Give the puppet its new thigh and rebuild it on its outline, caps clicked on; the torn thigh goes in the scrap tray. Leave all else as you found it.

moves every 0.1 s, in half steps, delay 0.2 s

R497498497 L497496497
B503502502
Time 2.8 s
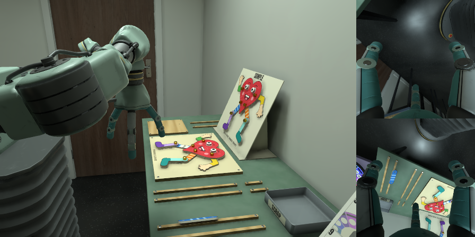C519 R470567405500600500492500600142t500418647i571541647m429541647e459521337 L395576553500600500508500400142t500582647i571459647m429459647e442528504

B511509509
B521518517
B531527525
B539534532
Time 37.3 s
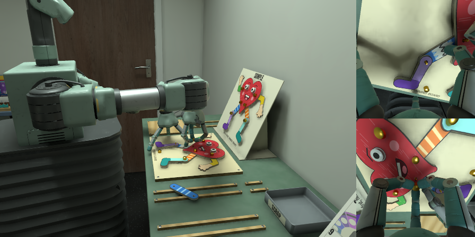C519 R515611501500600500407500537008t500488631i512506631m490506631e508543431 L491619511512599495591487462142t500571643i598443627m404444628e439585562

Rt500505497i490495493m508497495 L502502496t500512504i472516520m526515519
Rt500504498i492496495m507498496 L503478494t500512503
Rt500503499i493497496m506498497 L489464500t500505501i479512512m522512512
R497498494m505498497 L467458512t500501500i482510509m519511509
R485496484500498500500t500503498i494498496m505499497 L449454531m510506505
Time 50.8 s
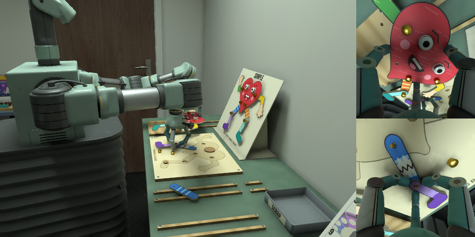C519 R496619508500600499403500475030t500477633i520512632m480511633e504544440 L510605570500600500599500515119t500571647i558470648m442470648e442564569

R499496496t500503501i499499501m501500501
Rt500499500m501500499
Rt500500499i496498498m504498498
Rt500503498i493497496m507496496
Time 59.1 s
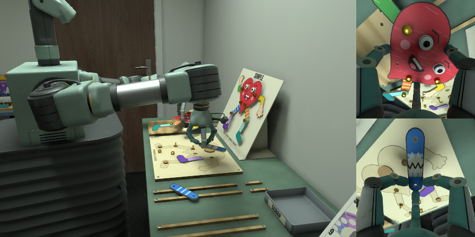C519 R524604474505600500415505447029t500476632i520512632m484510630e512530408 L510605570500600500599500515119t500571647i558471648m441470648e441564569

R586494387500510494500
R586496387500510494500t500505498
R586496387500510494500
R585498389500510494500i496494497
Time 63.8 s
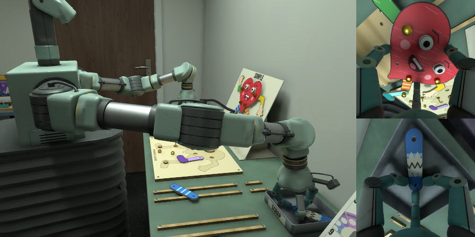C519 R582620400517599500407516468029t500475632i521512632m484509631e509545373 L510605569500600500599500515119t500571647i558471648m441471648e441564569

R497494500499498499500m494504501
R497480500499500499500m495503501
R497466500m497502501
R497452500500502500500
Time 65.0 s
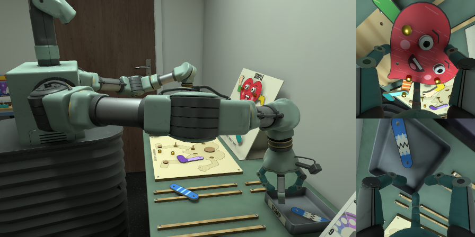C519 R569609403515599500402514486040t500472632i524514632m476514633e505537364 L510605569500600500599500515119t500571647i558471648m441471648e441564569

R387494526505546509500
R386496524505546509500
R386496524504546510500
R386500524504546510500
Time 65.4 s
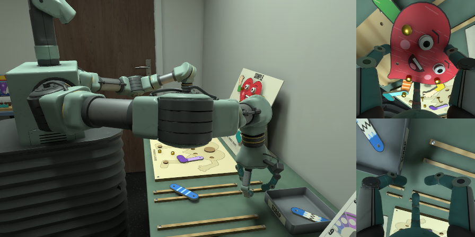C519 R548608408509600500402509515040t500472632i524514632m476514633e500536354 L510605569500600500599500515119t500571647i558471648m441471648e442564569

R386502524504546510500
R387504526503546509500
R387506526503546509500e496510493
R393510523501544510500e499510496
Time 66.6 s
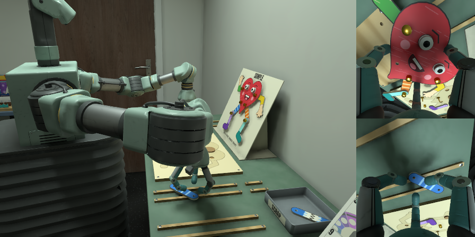C519 R510613417499600500424499565040t500472632i524514632m476514633e497541349 L510605569500600500599500515119t500571647i558471648m441471648e442564569

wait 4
R500498500
hold
hold
R499498499
hold
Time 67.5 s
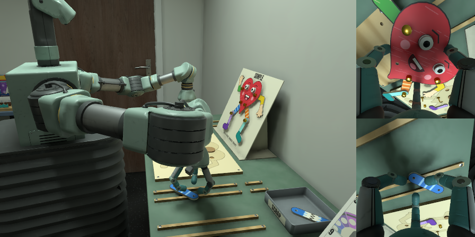C519 R510613417499600500424499565040t500472632i524514632m476514633e497541349 L510605569500600500599500515119t500571647i558471648m441471648e442565569

hold
R497516500
R499532501500498497500
R499542501
R499540501
R497528500
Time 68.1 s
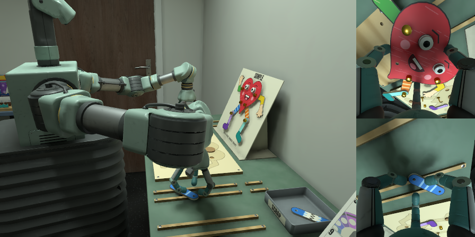C519 R510616417499600500424499565040t500472632i524514632m476514633e497542349 L510605569500600500599500515119t500571647i558471648m441471648e442565569

hold
hold
hold
Ri501501502
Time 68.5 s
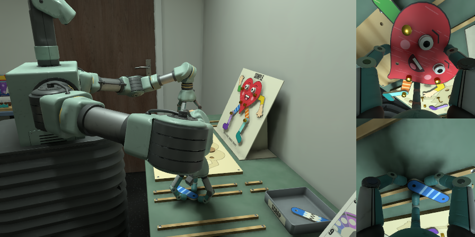C519 R510621417500600500424500565040t500472632i524514631m476514633e497545350 L510605569500600500599500515119t500571647i558471648m441471648e442565569

hold
Rt500508500i494497501m507496500
Rt500512500i491495501m510494500
Ri491495501
Rt500497499i500500499m501499498
R500502500t500498497i497499497m504498495
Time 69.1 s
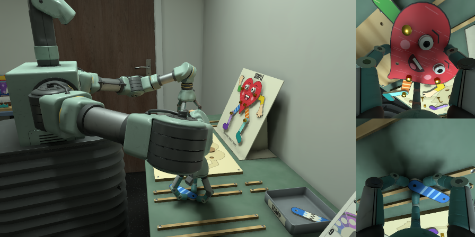C519 R510621417499600500424500565030t500478633i521512632m480512633e497545350 L510605569500600500599500515119t500571647i558471648m441471648e442565569

Rt500501497i494497496m507497494
R500494500i495497497m506498496
R499482499t500502499
R498466504
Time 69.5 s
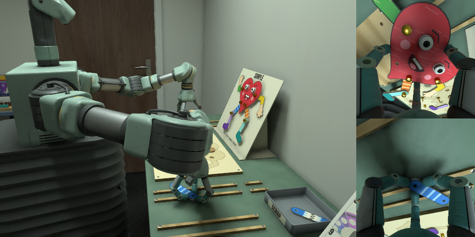C519 R510621417499600500424500565029t500478631i521511631m481510631e497545350 L510605569500600500599500515119t500571647i558471648m441471648e442565569

R498452515500498500500i494499497
R499444540500496500500
R500440571500492500500m504499499
R503446601500490500500
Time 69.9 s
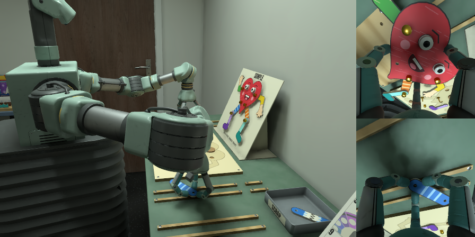C519 R510618418500600500424500565029t500478631i521511631m481510631e498543350 L510605569500600500599500515119t500571647i558471648m441471648e442565569

R504452622500486500500
R504462633500486500500e553476631
R503470639500484500500e547482639
R505476640501486499500i493499497e537484637
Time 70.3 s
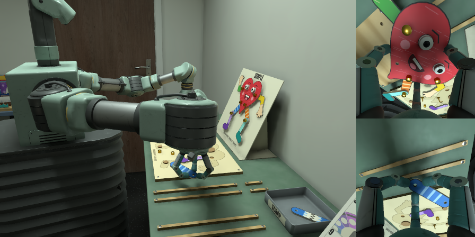C519 R511609432500600500420500560029t500478631i521511631m481510631e504539363 L510605569500600500599500515119t500571647i558471648m441471648e442565569

R503482639503484500500
R503488639503484500500
R505490640500484500500
R505494640500486500500i494498497
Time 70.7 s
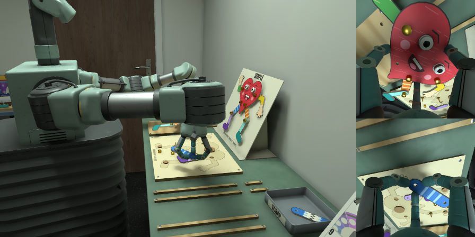C519 R512605455500600500415500553029t500478631i521511631m481510631e511536385 L510606569500600500599500515119t500571647i558471648m441471648e442564569

R505496640501486499500
R503500636501486499500
R504506628501486499500
R502510608501488499500
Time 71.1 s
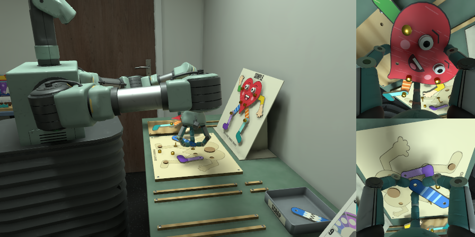C519 R513604478499600500411500546029t500478631i521511631m481510631e512535409 L510605570500600500599500515119t500571647i558471648m441471648e442564569

R501516581501490499500
R501514551i493498496
R501508524
hold
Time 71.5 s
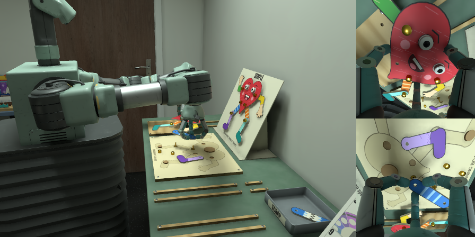C519 R514606498499600499408500539029t500478631i521511631m481510631e509537428 L510605570500600500599500515119t500571647i558471648m441471648e441564569

hold
Rm505500498
hold
Rm505500499
hold
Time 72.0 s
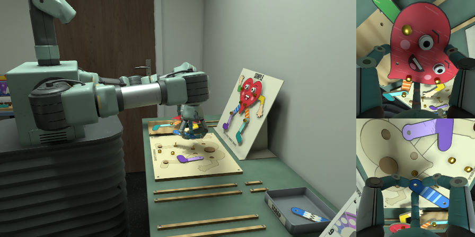C519 R514607501500600500407500538029t500478631i521511631m481510631e507538431 L510605570500600500599500515119t500571647i558471648m441471648e441564569

hold
hold
hold
hold
R499496496
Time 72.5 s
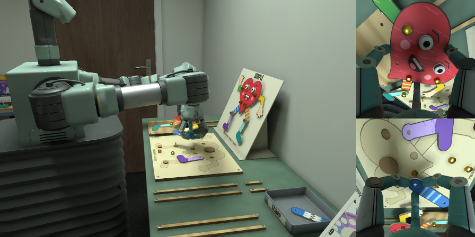C519 R514607501500600500407500538029t500479631i521511631m480510632e508538431 L510605570500600500599500515119t500571647i558471648m441471648e441564569

Rt500500501
Rm506500498
hold
Rt500501499i495498498m505498497
hold
R499502499496498498500
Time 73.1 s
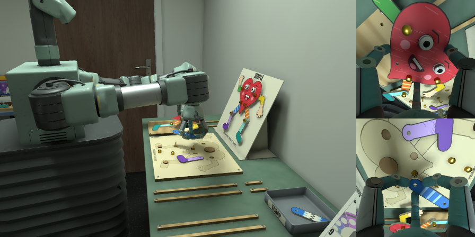C519 R514607501500600500407500538029t500478631i521511631m481510632e508538431 L510605570500600500599500515119t500571647i558471648m441471648e441564569

R499506499490492495500
R499512501483488491500m504499499
R499514501479486489500i494498497
R499520501482488489500 Lt501483502m512509500
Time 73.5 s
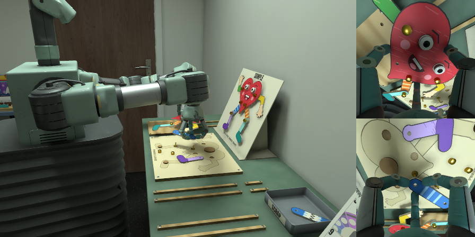C519 R514608501501600498407501537028t500478631i521511632m481509630e507538432 L510605570500600500599500515119t500571647i558471648m441471648e441564569

R500530500
R500536497
R499534496
R499528496500500500500
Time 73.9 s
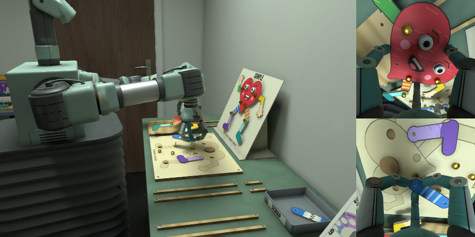C519 R515612501507599488405510529028t500478631i521511632m481509631e504538440 L510605570500600500599500515119t500571647i558471648m441470647e441564569

R497522497
R497518497504500502500m504500498
R497514497511500506500
R500510494517500509500
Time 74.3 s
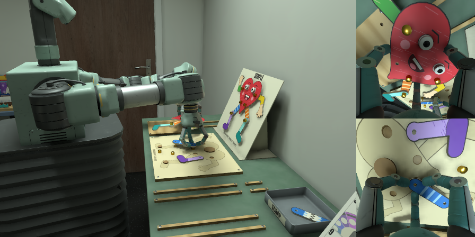C519 R515617501507599488405510529028t500478631i521511632m481509631e504541440 L510605570500600500599500515119t500571647i558471648m441470647e442564569

R500510494521500511500i494497496m504500499
R500506494518500511500
hold
hold
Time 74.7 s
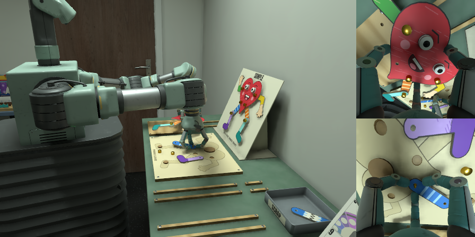C519 R515619501502600496405503530028t500478631i521511631m481509631e507545434 L510605570500600500599500515119t500571647i558471648m441470647e441564569

R499500499i494498497
hold
hold
Rm505499498
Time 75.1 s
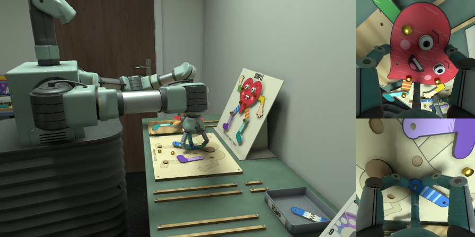C519 R515620501500600500404500530029t500478631i521511631m481510631e507546433 L510605570500600500599500515119t500571647i558471648m441470647e441564569

Ri496498497m504499498
Rt500501500i498499499m501500499
Rt500499500i501500500m499500500
Rt500497500i502501500m498501500
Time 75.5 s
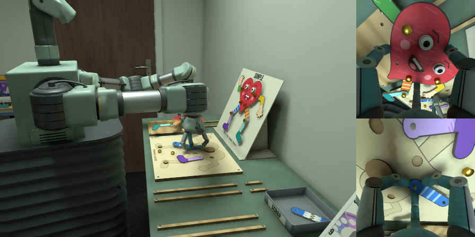C519 R515620501500600500405500530029t500478630i521511631m480510631e507546433 L510605570500600500599500515119t500571647i558471648m441470647e442564569

Rt500496500i503502500m497502500
Rt500496500
R497494497t500497501i501502501m498503500
R497486497t500498502m499502501
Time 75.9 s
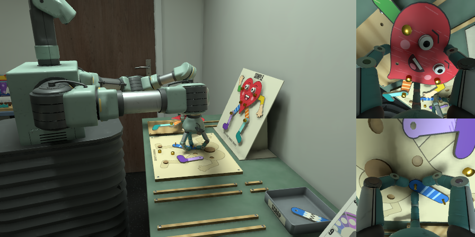C519 R515620501500600500404500530033t500476630i523511631m478511632e507546433 L510605570500600500599500515119t500571647i558471648m441470647e441564569

R497476497m499502501
R499468496t500499501i500501501
R499464496500498500500
R502462487500490500500
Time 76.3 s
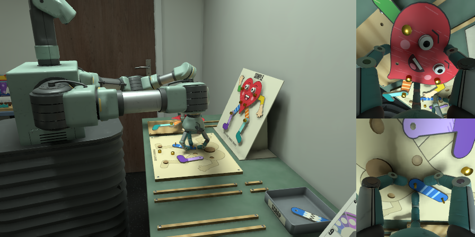C519 R515618501500600500405500530039t500473632i524513632m476513632e507544432 L510605570500600500599500515119t500571647i558471648m441470647e441564569

R505460476501482499500
R509466459501472499500
R512474445500464500500
R514482438500458500500
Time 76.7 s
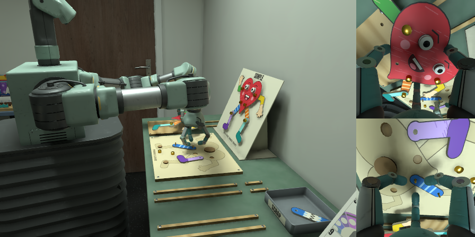C519 R515612499500600500403500524039t500472632i524514633m476514633e508540429 L510605570500600500599500515119t500571647i558471648m441470647e441564569

R515490437500456500500
R515494437500454500500
R514500438500454500500
R512506440500456500500
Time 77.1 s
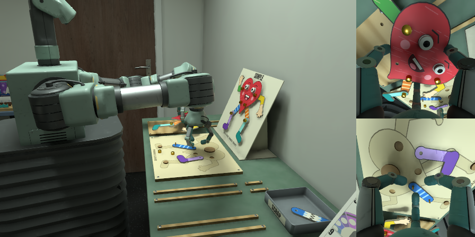C519 R518610490500600500400500501039t500472632i524514633m476514633e511537419 L510605570500600500599500515119t500571647i558471648m441470647e441564569

R510510447500462500500
R509516456500470500500
R505518468500478500500
R504516480
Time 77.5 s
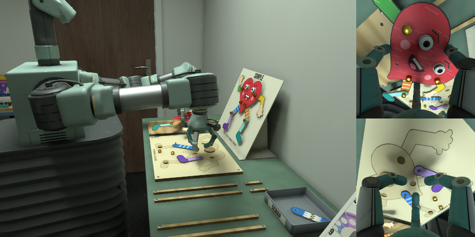C519 R520611481500600500403500476039t500472632i524514633m476514633e512536411 L510605570500600500599500515119t500571647i558471648m441470647e441564569

hold
hold
R497498497
hold
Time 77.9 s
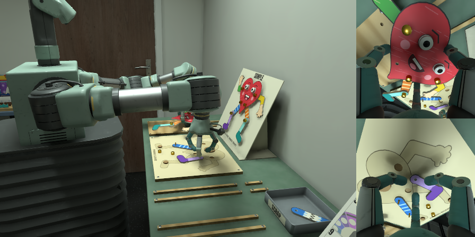C519 R521614478500600500405500469039t500472632i524514633m476514633e512537409 L510605570500600500599500515119t500571647i558471648m441470647e441564569

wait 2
R497512500
R497526500
R497538500500498500500
R499536499
